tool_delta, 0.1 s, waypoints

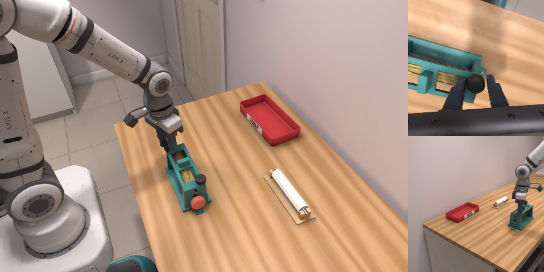R -145 645 670, 1 100 1, -68 0 73, 33. Base. Camera 750, -4 68 74, 100 7 0

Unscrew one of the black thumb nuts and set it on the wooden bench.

R499500500501501587500 B500500500
